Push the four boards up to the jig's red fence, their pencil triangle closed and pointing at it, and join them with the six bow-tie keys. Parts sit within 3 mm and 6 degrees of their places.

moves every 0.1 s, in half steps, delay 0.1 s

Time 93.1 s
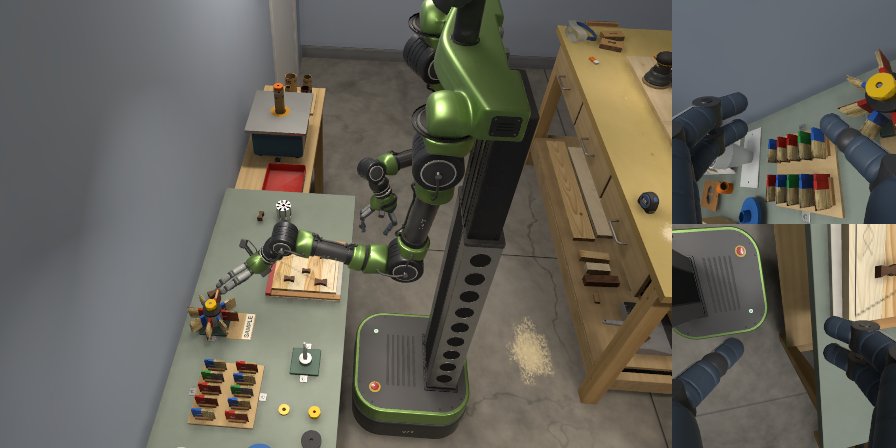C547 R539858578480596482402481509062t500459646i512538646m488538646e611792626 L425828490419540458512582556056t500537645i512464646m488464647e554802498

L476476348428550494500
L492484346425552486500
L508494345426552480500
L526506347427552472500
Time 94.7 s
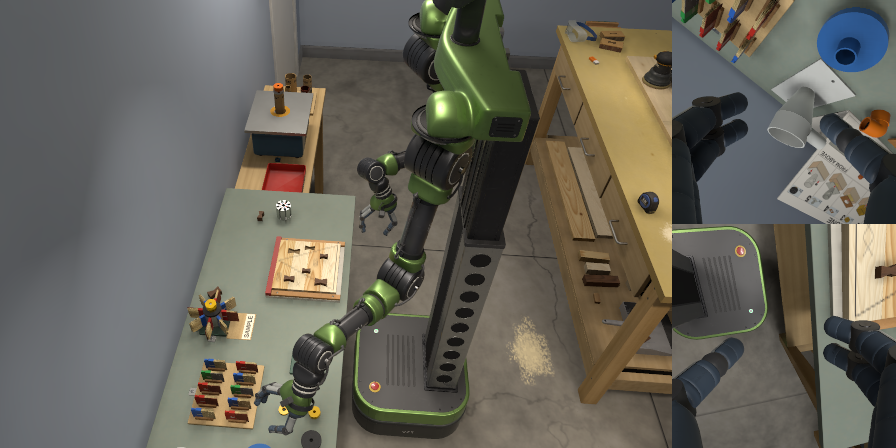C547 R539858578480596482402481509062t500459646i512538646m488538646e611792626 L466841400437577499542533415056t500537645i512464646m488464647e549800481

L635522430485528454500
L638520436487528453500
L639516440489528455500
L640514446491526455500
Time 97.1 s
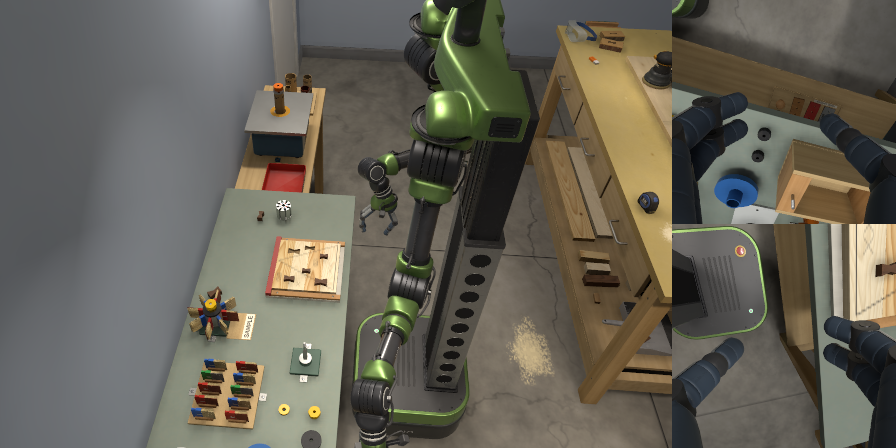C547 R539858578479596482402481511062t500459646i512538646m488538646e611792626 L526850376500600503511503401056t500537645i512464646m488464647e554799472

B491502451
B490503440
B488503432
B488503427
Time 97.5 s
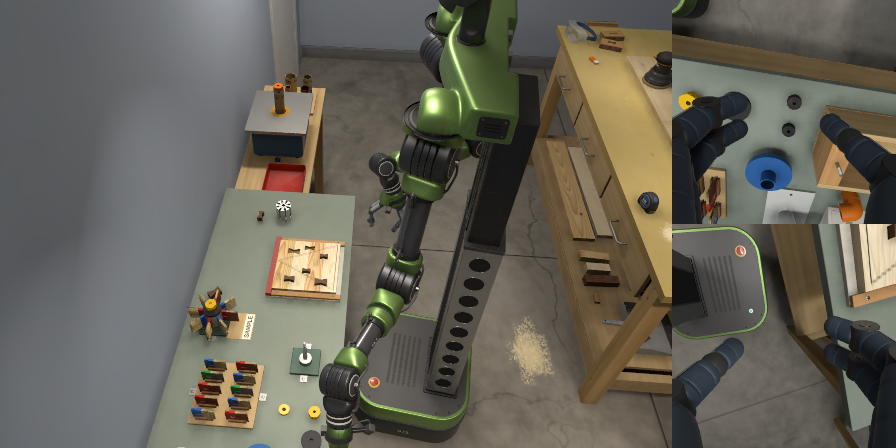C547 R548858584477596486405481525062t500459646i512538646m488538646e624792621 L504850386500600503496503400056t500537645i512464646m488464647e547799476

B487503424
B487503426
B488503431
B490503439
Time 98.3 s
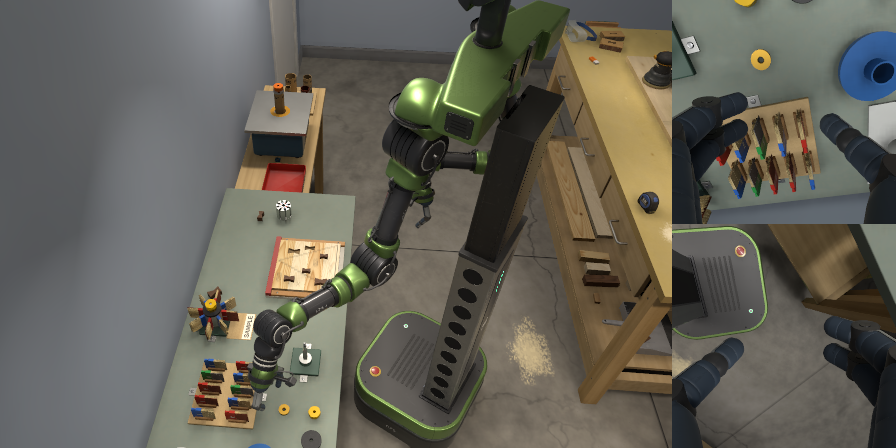C547 R570858592473596495420481557062t500459646i512538646m488538646e656792599 L460850421501600502462503408056t500537645i512464646m488464647e531799492

B500500490
B500500479
B499501463
B499503450
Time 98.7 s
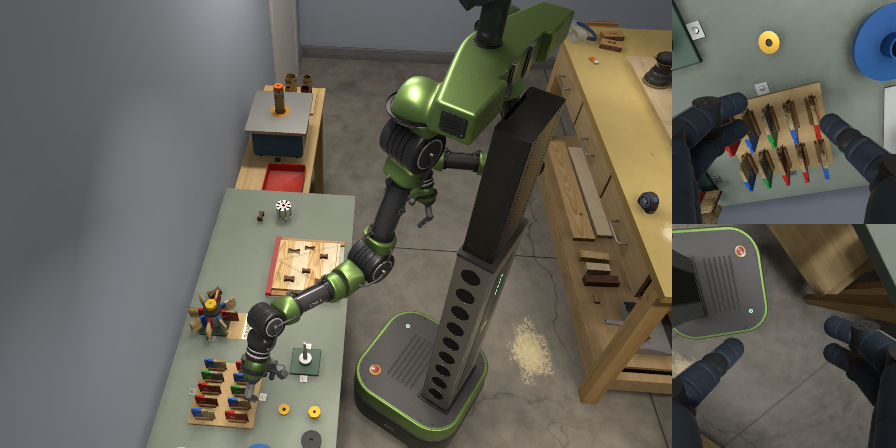C547 R572858593473596496423481561062t500459646i512538646m488538646e658792596 L454850428501600502457503410056t500537645i512464646m488464647e529799495

B499503439
B499503431
B498503426
B499503425
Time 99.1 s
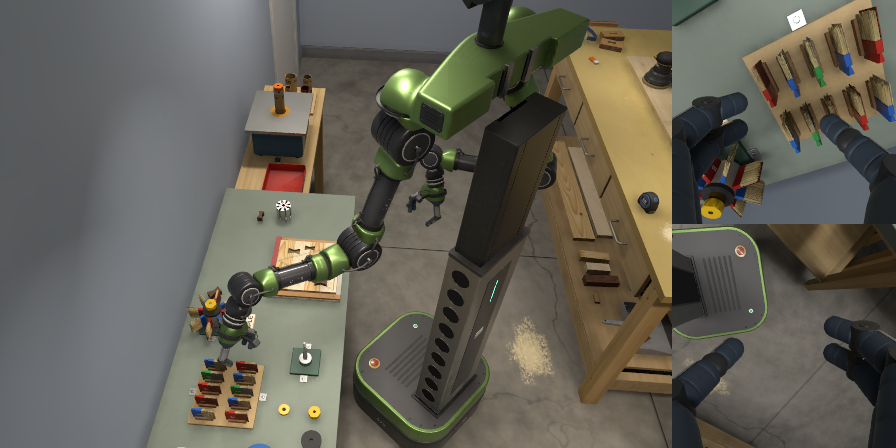C547 R581858595473596501435481574062t500459646i512538646m488538646e666792584 L434850455502600502441503419056t500537645i512464646m488464647e522799506

B499503427
B499503431
B499503439
B499502450
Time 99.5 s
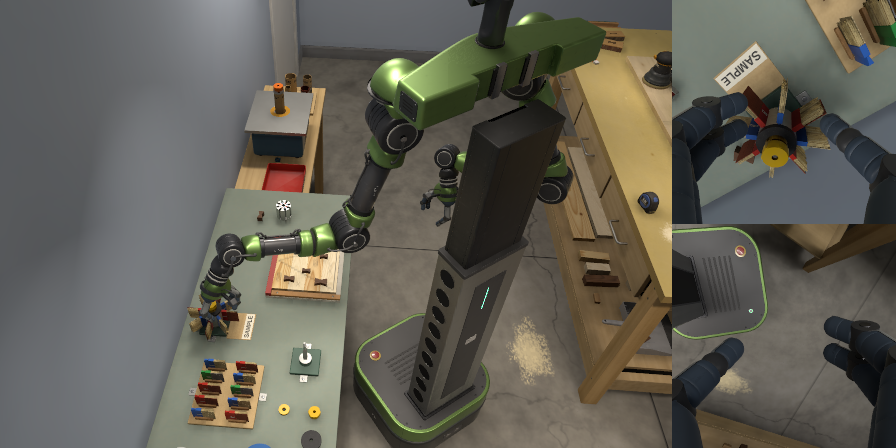C547 R592858597474596507452481586062t500459646i512538646m488538646e672792567 L419850490502600502426503433056t500537645i512464646m488464647e515799522

B499502463
B500501477
hold
hold
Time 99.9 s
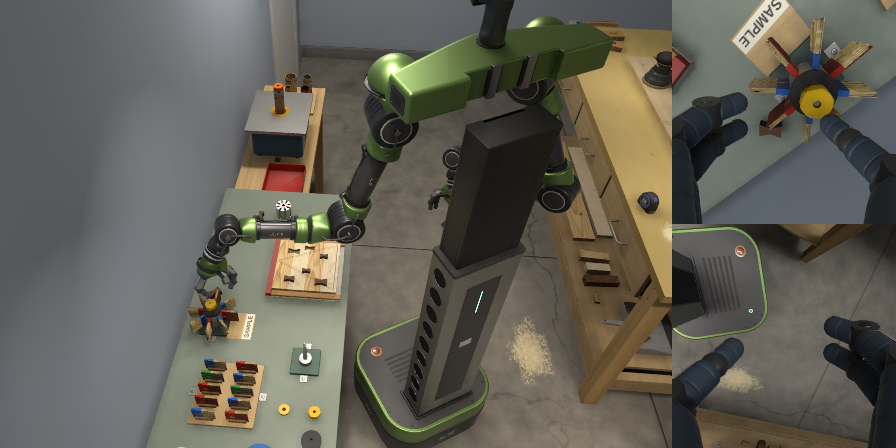C547 R597858596474596509461481590062t500459646i512538646m488538646e674792557 L414850507502600501420503440056t500537645i512464646m488464647e512799531

hold
hold
L493508519
L482522542
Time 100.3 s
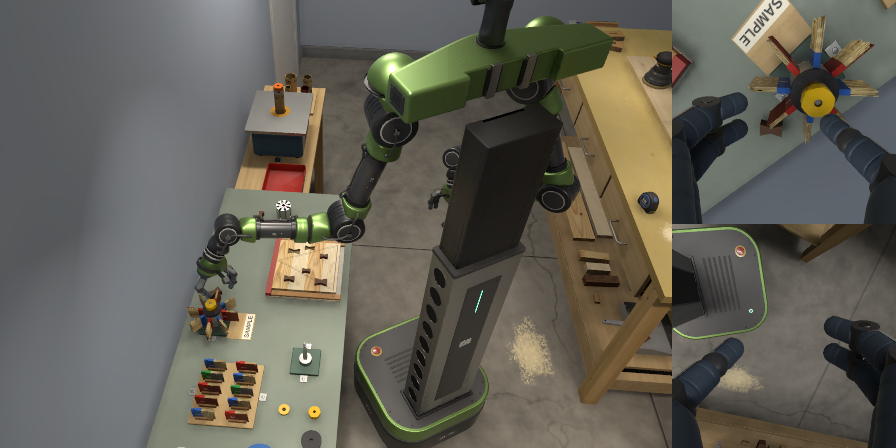C547 R597858596474596509460481590062t500459646i512538646m488538646e674792557 L414850507502600502420503440056t500537645i512464646m488464647e512799531

L466536571
L458548587
L455560594
L458572591
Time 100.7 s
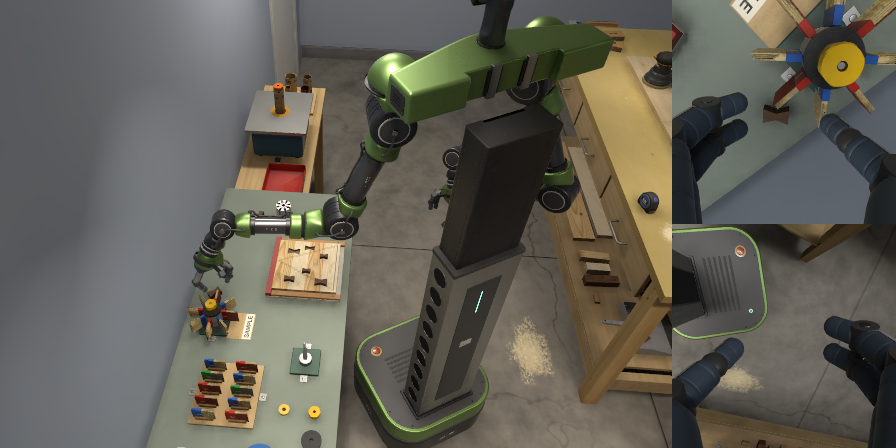C547 R597858596474596509460481590062t500459646i512538646m488538646e674792557 L408857519502600502420503440056t500537645i512464646m488464647e508798533

L468582573
L478586552
L489578528
L496562511
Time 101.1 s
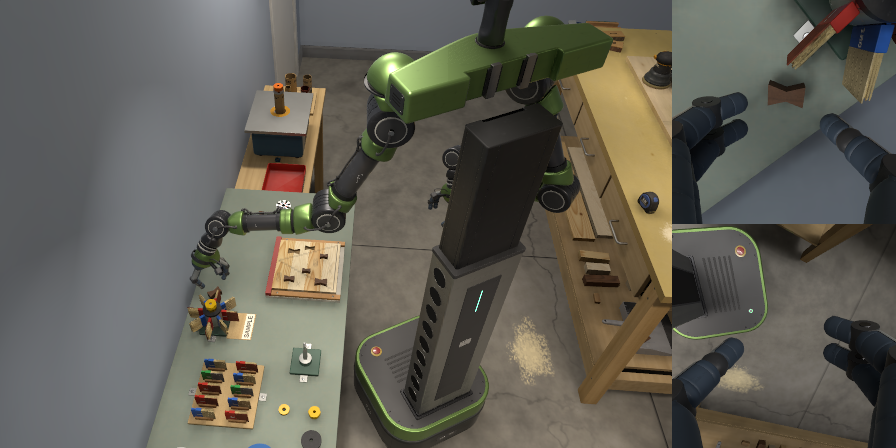C547 R597858596474596509460481590062t500459646i512538646m488538646e674792557 L402872531503600501420503440056t500537645i512464646m488464647e500795537

L501536503
L503516499
L503502499499498502500
hold
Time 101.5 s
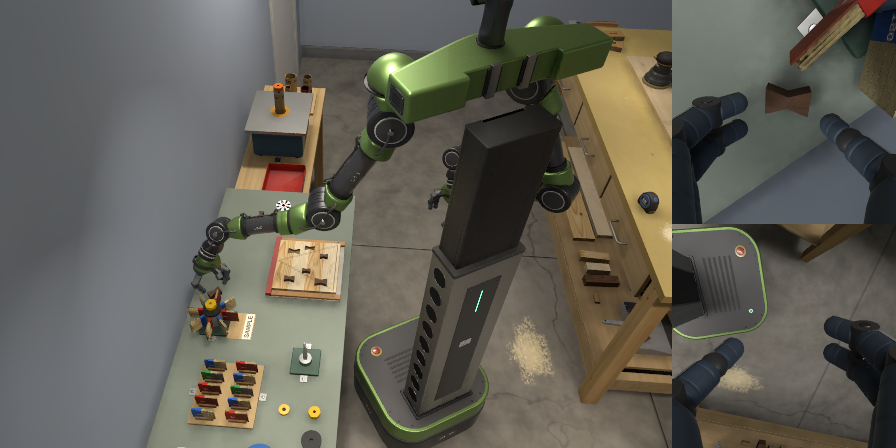C547 R597858596474596509460481590062t500459646i512538646m488538646e674792557 L402878532502600502420503440056t500537645i512464646m488464647e496793538

hold
hold
L501516498
L499534497t500496500i500503500m500503500
L499546497502498501500t500498500i500502500m500502500
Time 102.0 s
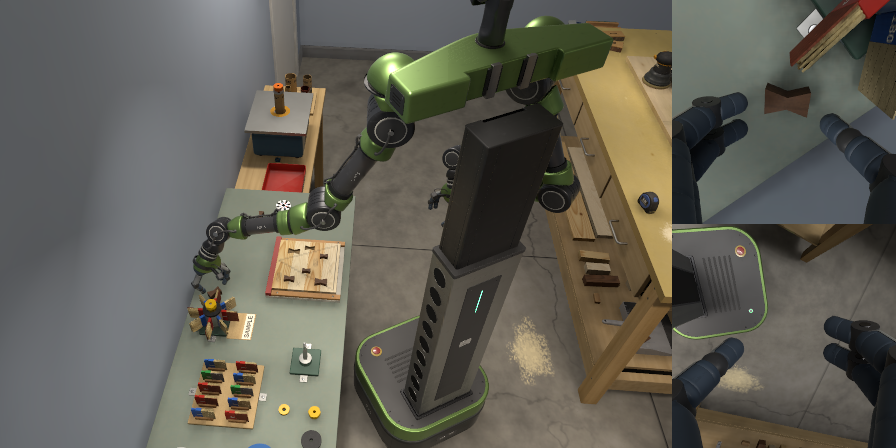C547 R597858596474596509460481590062t500459646i512538646m488538646e674792557 L402879532502600501420502440056t500537645i512464646m488464647e496793538

L501542498t500496500i500503500m500503500
L503528499t500497500i500503500m500503500
L503514499t500495500i500505500m500505500
Lt500495500i500505500m500505500
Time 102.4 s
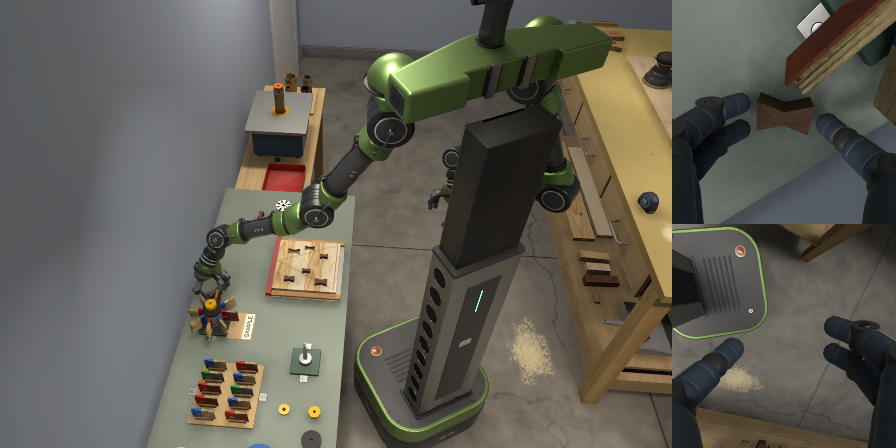C547 R597858596474596509460481590062t500459646i512538646m488538646e674792557 L402887532502600502421503439050t500534645i512467646m488467647e491790538

Lt500495500i500505500m500505500
Lt500496500i500505500m500505500
Lt500496499m500504499
Lt500492498i500505499m500506499
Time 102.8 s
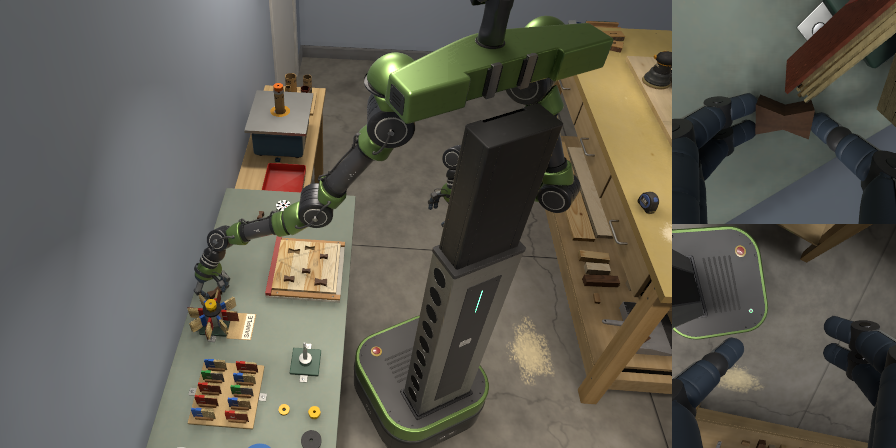C547 R597858596474596509460481590062t500459646i512538646m488538646e674792557 L402887532502600502421502439040t500529646i512472647m488472647e491790538

L503494499t500489497i500507498m500508498
L503468499i500508498
L509442504500502500500t500489497i500509498m500509498
L537432525500512500500
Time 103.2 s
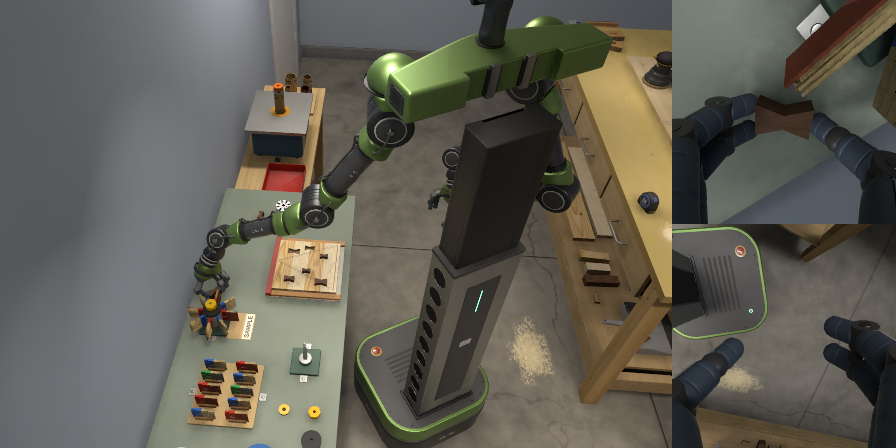C547 R597858596474596509460481590062t500459646i512538646m488538646e674792557 L401885532502600502421502439038t500527645i512473647m488473647e492791538

L576440548500524500500
L606460569500532500500
L621478576500538500500
L625492580500540500500
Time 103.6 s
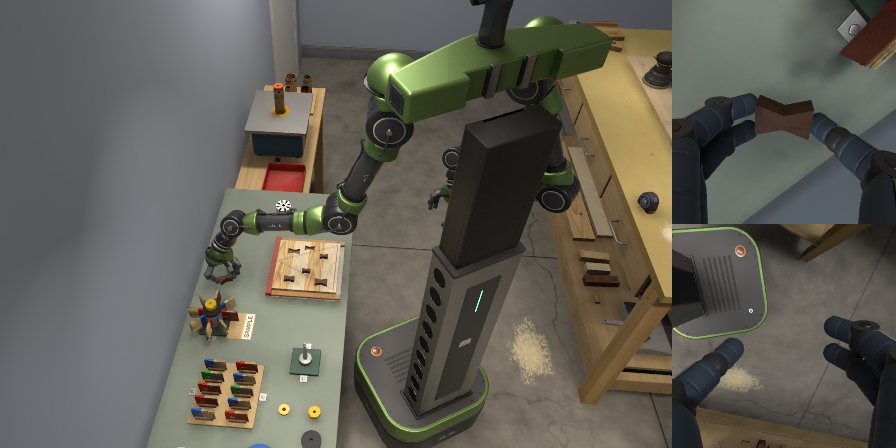C547 R597858596474596509460481590062t500459646i512538646m488538646e674792557 L414875540501600501413502450037t500527645i512473647m488473647e509798539

L627500581500540500500
L626500580501540498500
L626500580501538498500
L624500580501538498500
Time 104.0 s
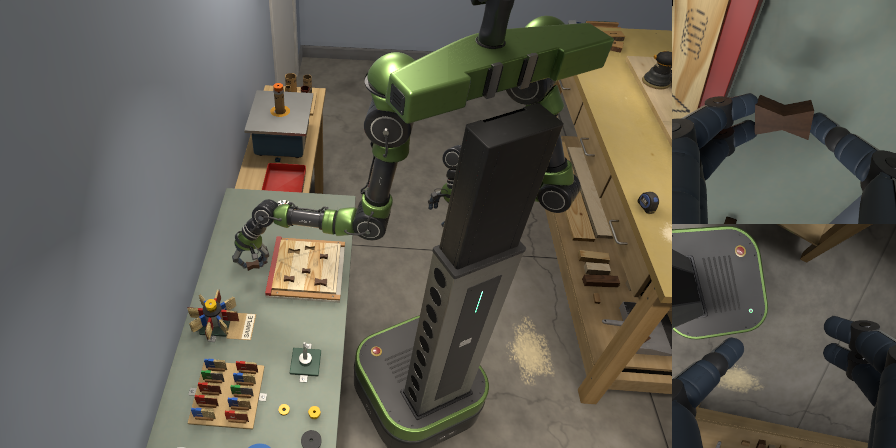C547 R597858596474596509460481590062t500459646i512538646m488538646e674792558 L436875554502600500404502473037t500527645i512473647m488473647e532803537

L624502580501538498500
L618502578501538498500
L610504570503536499500
L587512557503528499500
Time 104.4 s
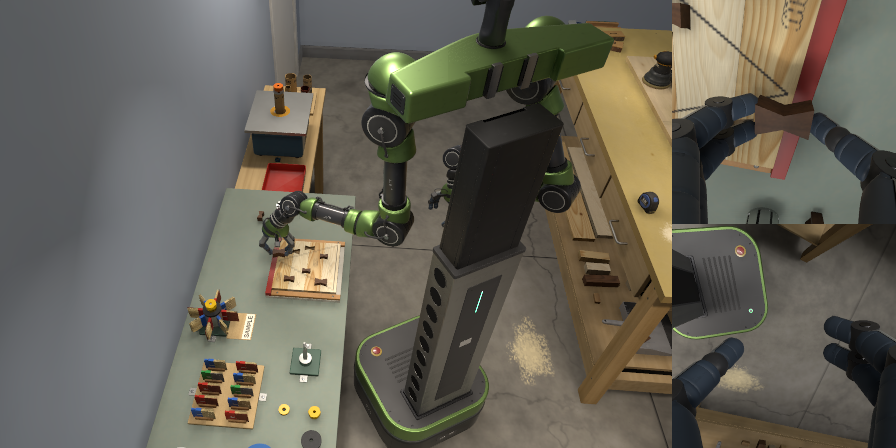C547 R597858596474596509460481590062t500459646i512538646m488538646e674792558 L457875568502600499400502496037t500527645i512473647m488473647e547802531

L564516540503520499500
L534514524
hold
L504504501500502500500
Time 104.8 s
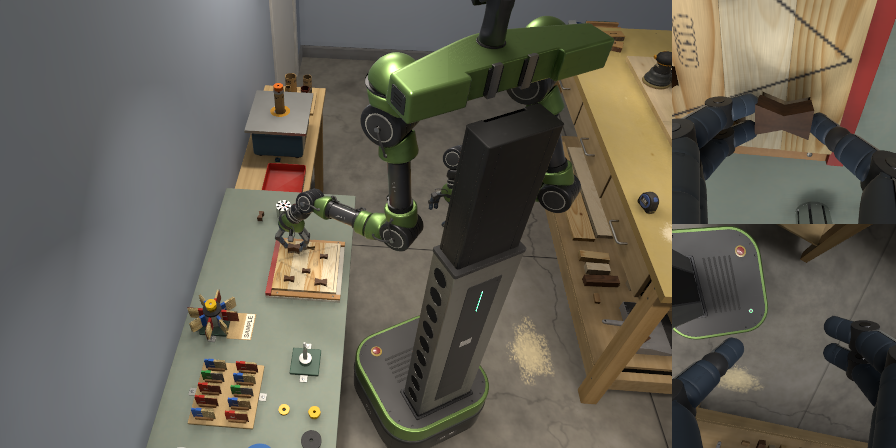C547 R597858596474596509460481590062t500459646i512538646m488538646e674792557 L468877575502600500400502507037t500527645i512473647m488473647e553801526

hold
hold
L500498500
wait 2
L497498501
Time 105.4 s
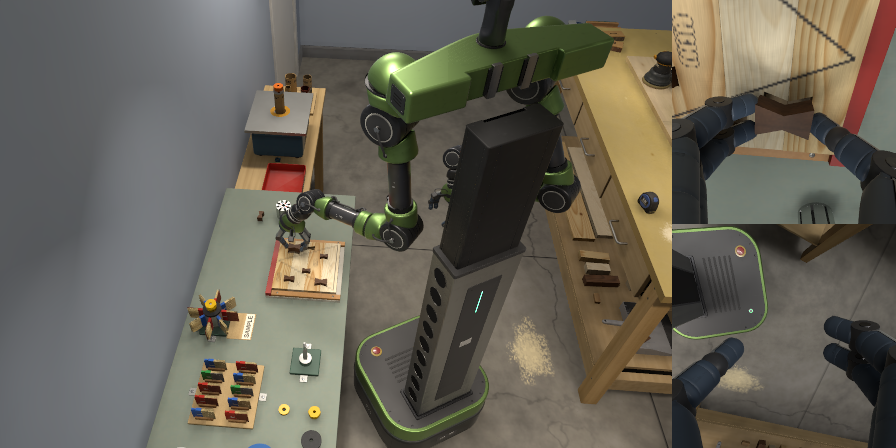C547 R597858596474596509460481590062t500459646i512538646m488538646e674792557 L468877575502600500400502508037t500527645i512473647m488473647e553801526

hold
L498500499
hold
hold
hold
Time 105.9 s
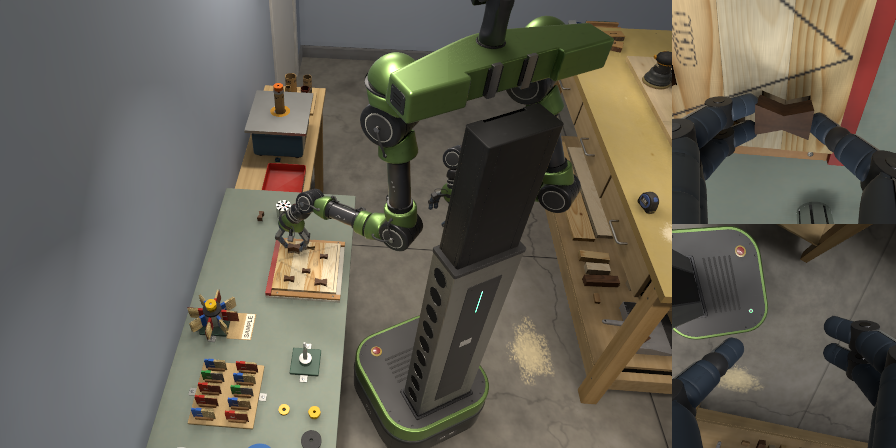C547 R597858596474596509460481590062t500459646i512538646m488538646e674792557 L467877575502600500400502508037t500527645i512473647m488473647e553801526

L500500500501498498500
L499504502
L497506501499498497500
L500508500
L500508500
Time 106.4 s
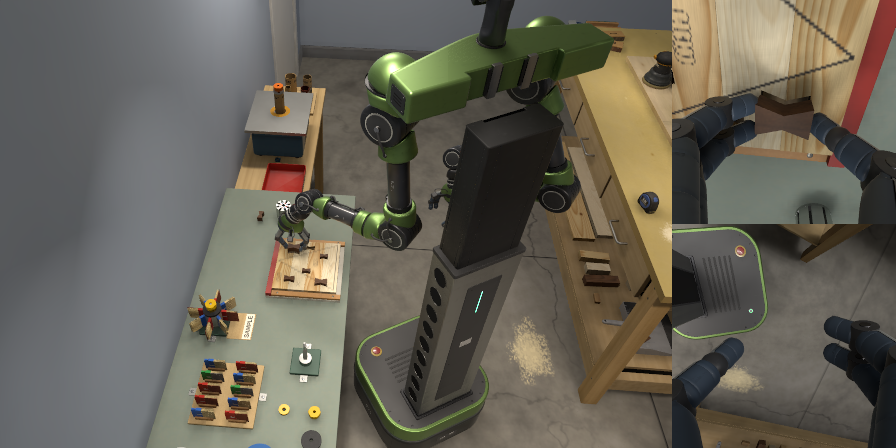C547 R597858596474596509460481590062t500459646i512538646m488538646e674792557 L467878575503600499400503507037t500527645i512473647m488473647e552802526

L500508500
L500508500
L500506500
L500506500
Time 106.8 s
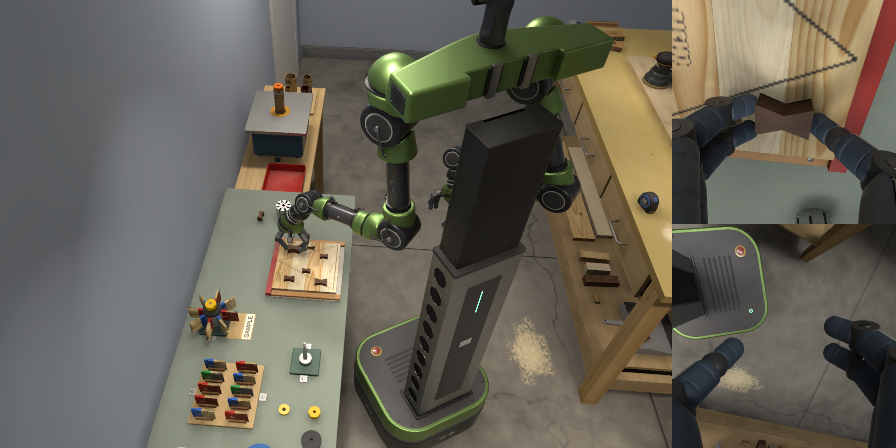C547 R597858596474596509460481590062t500459646i512538646m488538646e674792557 L467880576504600499400504507037t500527645i512473647m488473647e551802527

L500506500
Lt500495499i500505499m500505499
Lt500499500i500501500m500501500
Lt500502500i500498500m500498500
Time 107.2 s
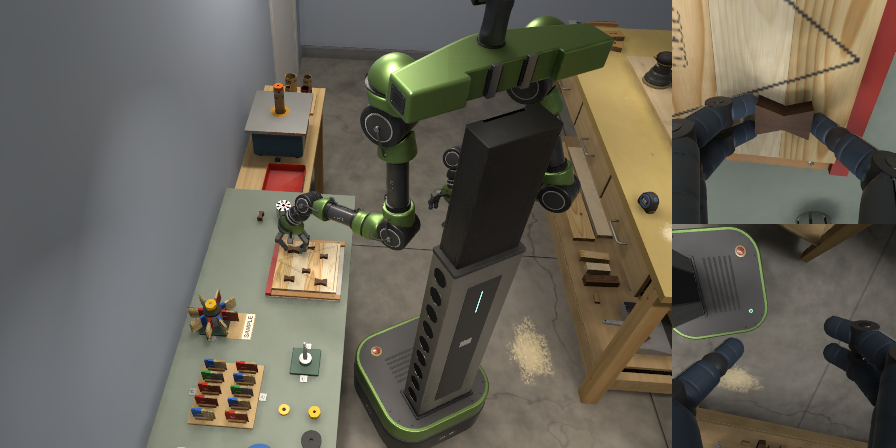C547 R597858596474596509460481590062t500459646i512538646m488538646e674792557 L467881576504600499400504507038t500527645i512473647m488472647e551802527

Lt500503500i500497500m500497500
Lt500504500i500496500m500496500
hold
hold
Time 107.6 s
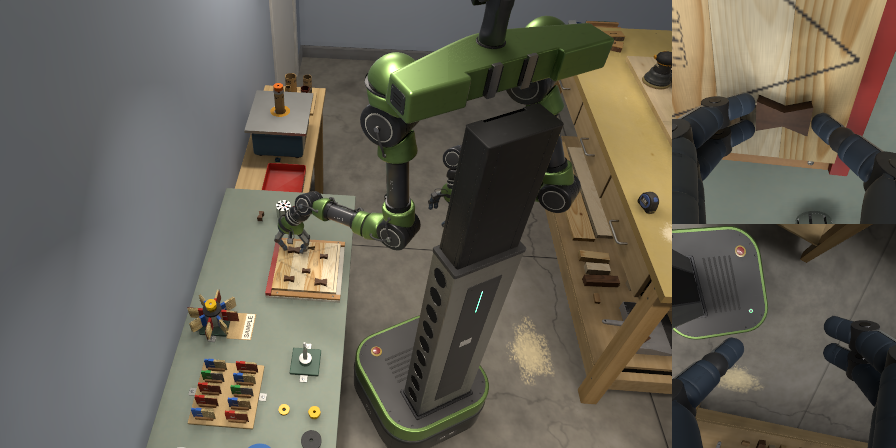C547 R597858596474596509460481590062t500459646i512538646m488538646e674792557 L467881576504600499400504507045t500531645i512469647m488469647e551802527

Lt500502500
Li500499500
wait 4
L501500498
hold
hold
L503474499
L498452506t500496500i500504500m500504500
L476446534t500490500i500505500m500505500
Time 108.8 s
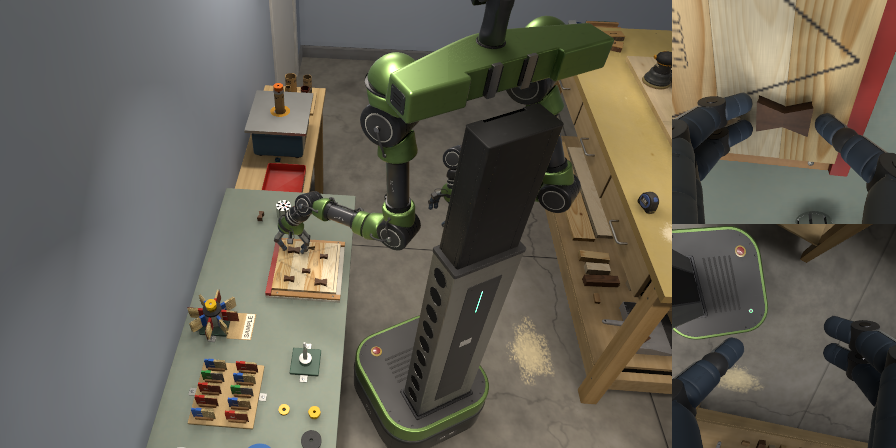C547 R597858596474596509460481590062t500459646i512538646m488538646e674792557 L467880575504600499400504507048t500533645i512468647m488468647e551802527

L450462569t500496500i500505500m500505500
L430480597501502498500t500496500i500505500m500505500
L422492609t500497500i500505500m500505500
L421498611501502498500t500499500i500502500m500501500
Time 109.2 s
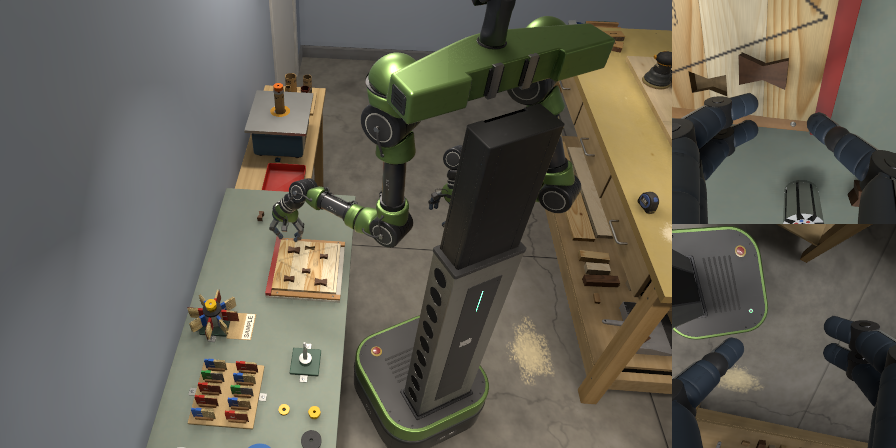C547 R597858596474596509460481590062t500459646i512538646m488538646e674792557 L461873585503600499400504507037t500527645i512473647m488473647e543803532

L421498611t500497499i500503499m500503499
L422498609t500498500i500502500m500502500
L424498608502502501500t500497499i500503499m500504499
L427506601t500494499i500505499m500506499
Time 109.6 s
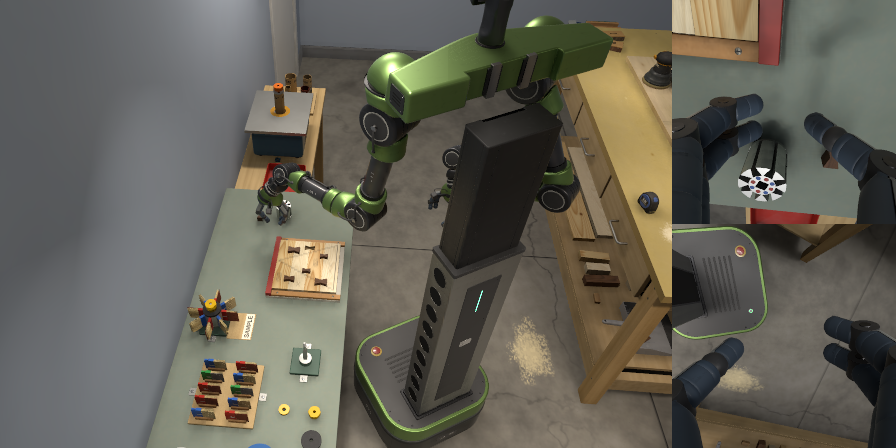C547 R597858597474596509460481590062t500459646i512538646m488538646e674792557 L446873605505600499400505508031t500524645i512476646m488476646e525801547

L435514591502502501500t500501500i500499500m500499500
L453526566t500498500i500502500m500502500
L472532540t500503501i500499501m500498501
L490526515
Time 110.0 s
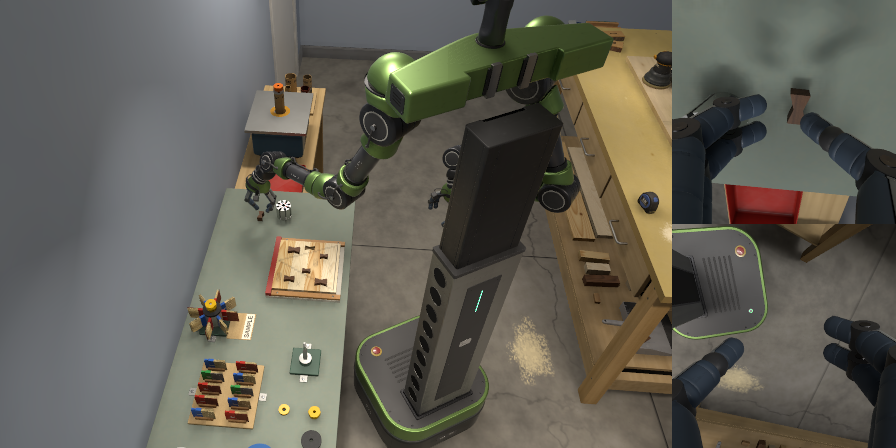C547 R597858597474596509460481590062t500459646i512538646m488538646e674792557 L434875621505600500401505509026t500522644i512478646m488479646e510794563

Lt500502501
hold
hold
hold
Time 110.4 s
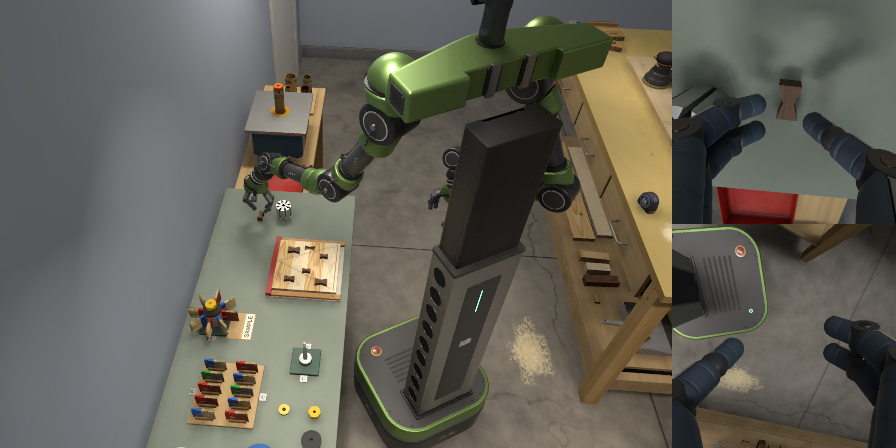C547 R597858596474596509460481590062t500459646i512538646m488538646e674792557 L433879624505600500401505509028t500524645i512478647m488478647e507792566

L500518500
L498536499t500496499i500503499m500503499
L498546499t500498500i500502500m500501500
L501540498t500497499i500503499m500503499
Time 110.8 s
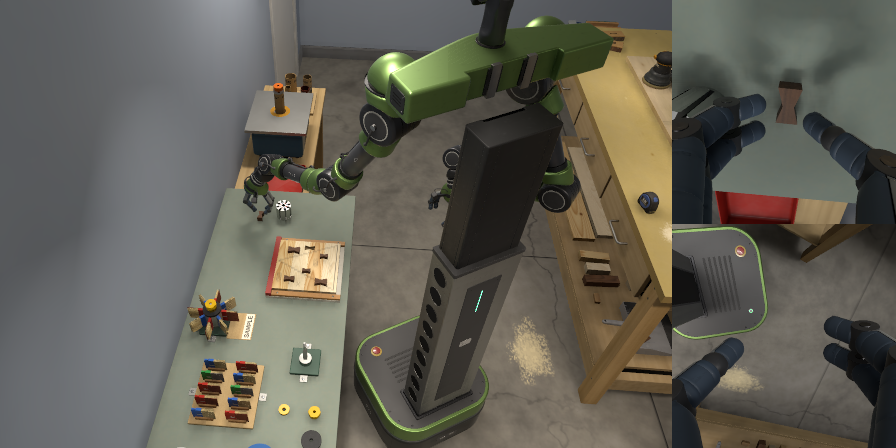C547 R597858596474596509460481590062t500459646i512538646m488538646e674792557 L433881624505600500401505509028t500523645i512478646m488478647e505791567

L503528499t500498500i500502500m500502500
L503514499500500500500t500496500i500504500m500504500
Lt500497501
Lt500496501i500504501m500504501
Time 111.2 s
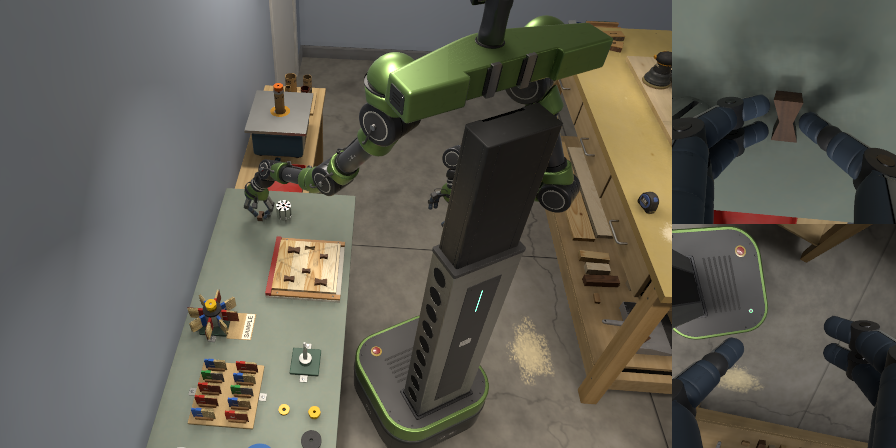C547 R597858597474596509460481590062t500459646i512538646m488538646e674792557 L433887624505600500401505509021t500520645i512481646m488481646e502789570

L501498498t500496500i500504500m500504500
Lt500495500i500504500m500505500
Lt500497499i500502499m500502499
Lt500493497i500505498m500505498
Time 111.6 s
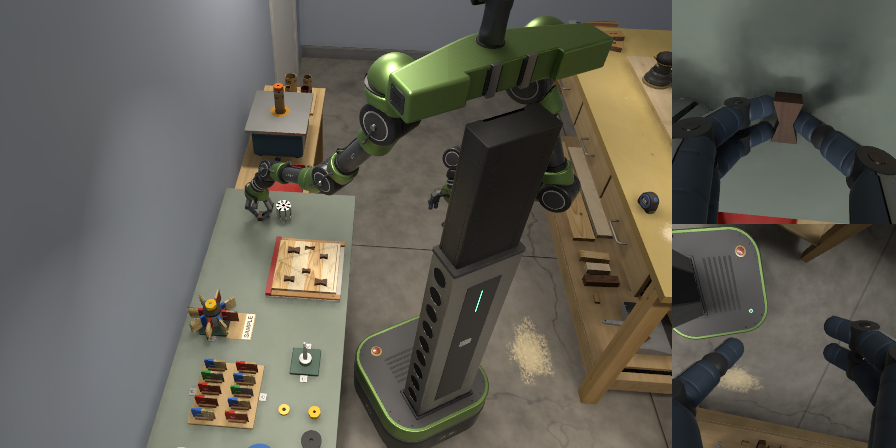C547 R597858596474596509460481590062t500459646i512538646m488538646e674792557 L433888624505600500401505509013t500516646i512485647m488485647e502789570

Lt500490496i500508497m500507497
Lt500490496m500508497
L503496499
Lm500508497
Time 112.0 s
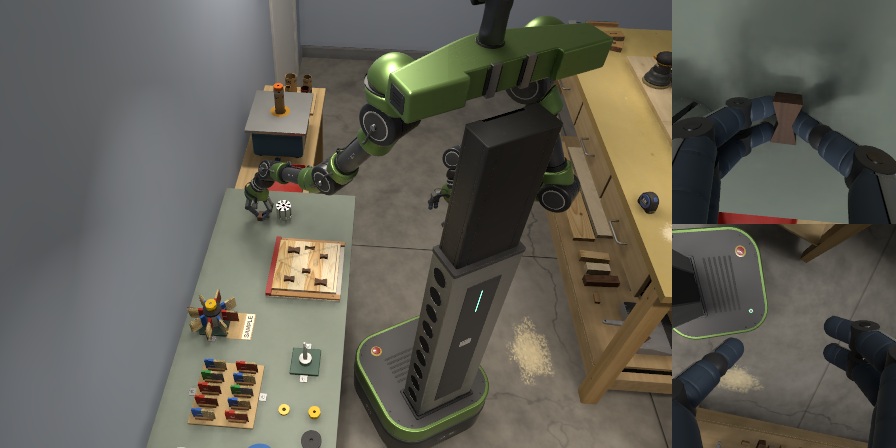C547 R597858596474596509460481590062t500459646i512538646m488538646e674792557 L433888624505600500401505509010t500513645i512486646m488486646e502789570

hold
hold
L501466498
L504434495500496500500
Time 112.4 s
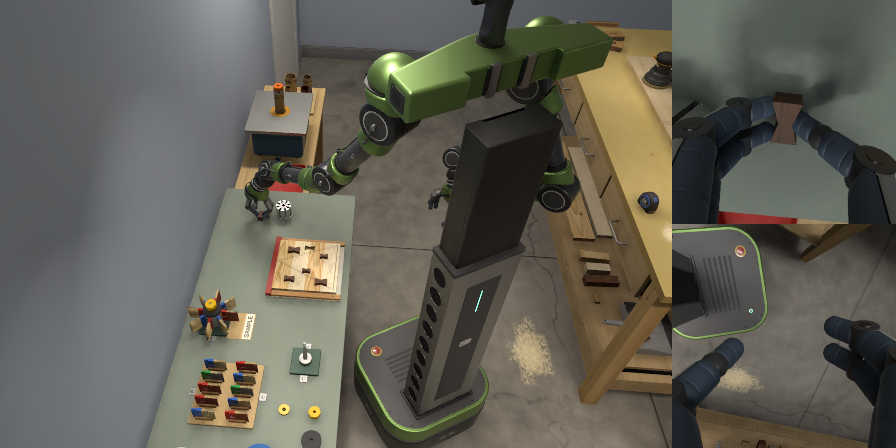C547 R597858596474596509460481590062t500459646i512538646m488538646e674792557 L433887624505600500401505509010t500513645i512486646m488486646e502789570

L526412476500478500500
L555414451499452502500
L588440422499424502500
L608468404499404502500
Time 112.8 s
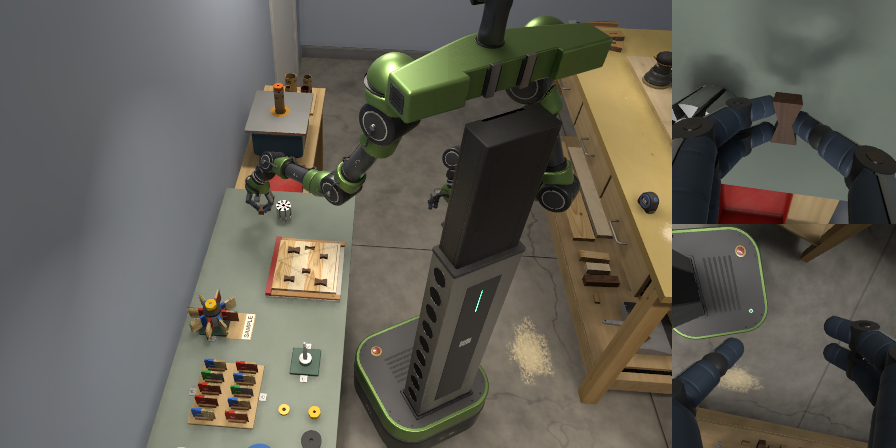C547 R597858597474596509460481590062t500459646i512538646m488538646e674792557 L436875620504600500400504497010t500513645i512486646m488486646e511795562

L618492393498392499500
L619500391498388499500
L619500391498388499500
L619500391498388499500
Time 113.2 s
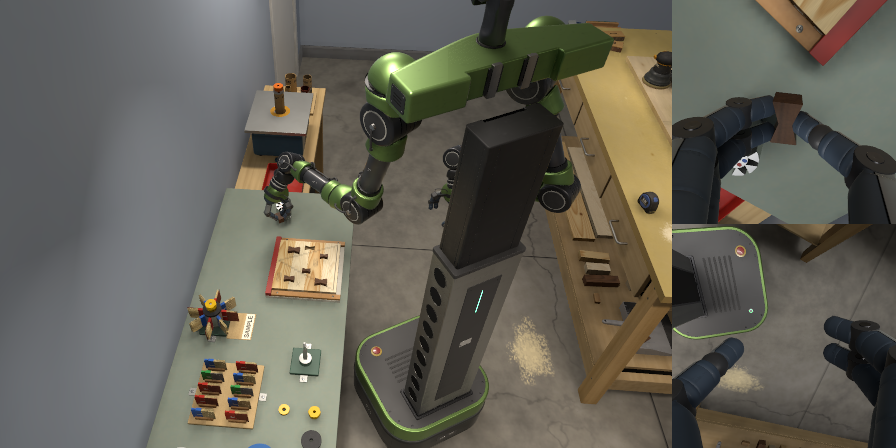C547 R597858596474596509460481590062t500459646i512538646m488538646e674792557 L455871603503600503419504441010t500513645i512486646m488486646e526801549

L616504393499392497500
L609510400499400497500
L581526424499426497500
L550542453499454497500
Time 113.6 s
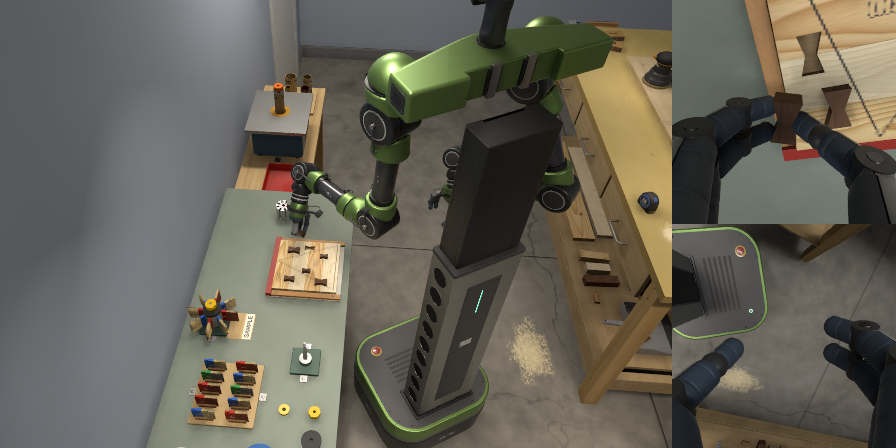C547 R597858596474596509460481590062t500459646i512538646m488538646e674792557 L475872585501600505472505404010t500513645i512486646m488486646e538803536

L521538478498478499500
hold
hold
hold
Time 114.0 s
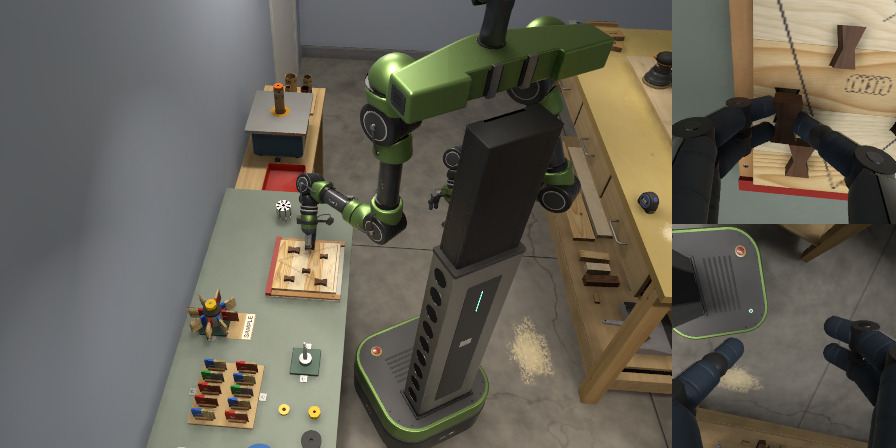C547 R597858596474596509460481590062t500459646i512538646m488538646e674792557 L482877579500600504492504400010t500513645i512486646m488486646e541803533

hold
L501500498501500498500
L501502498503500499500
L498506499507498498500
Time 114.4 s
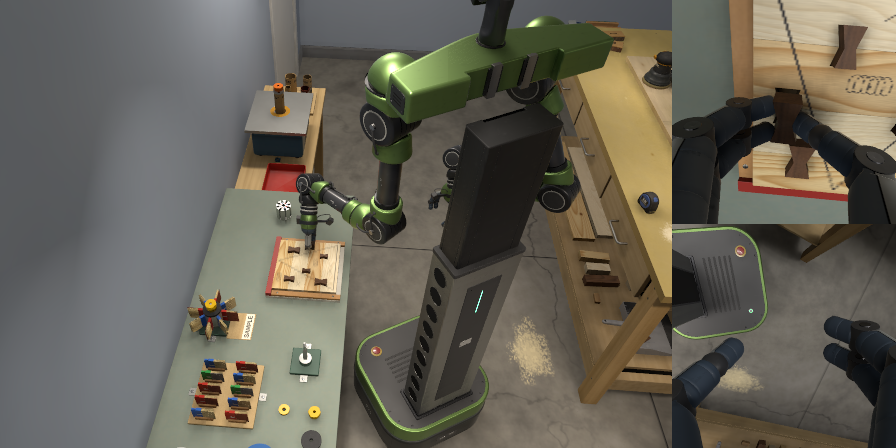C547 R597858596474596509460481590062t500459646i512538646m488538646e674792557 L482877579500600504492504400010t500513645i512486646m488486646e541803533

L500510500
L500510500
L501508498
L501508498
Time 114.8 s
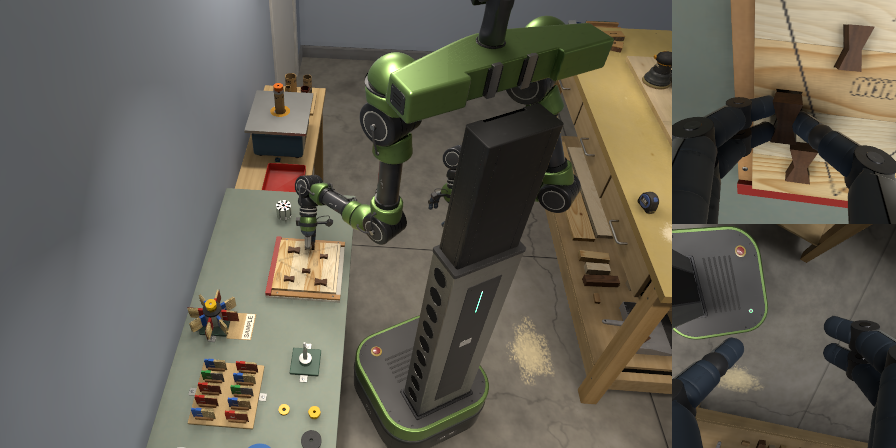C547 R597858596474596509460481590062t500459646i512538646m488538646e674792557 L481879580501600507493507401010t500513645i512486646m488486646e541803533

L501506498
hold
L500502500
L500502500t500494498i500506498m500506498
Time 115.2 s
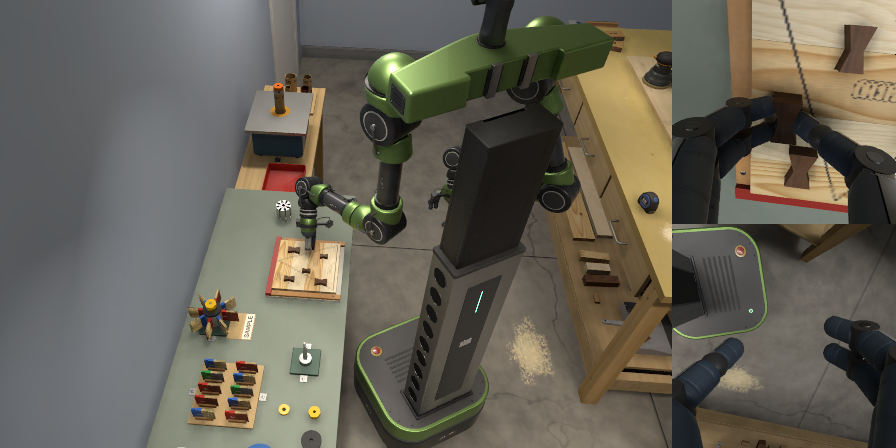C547 R597858596474596509460481590062t500459646i512538646m488538646e674792557 L482880579501600507493507401010t500513645i512486646m488486646e541803533

Lt500498499i500502499m500502499
Lt500501500i500499500m500499500
L501500498t500502500i500498500m500498500
Lt500503500i500496500m500497500
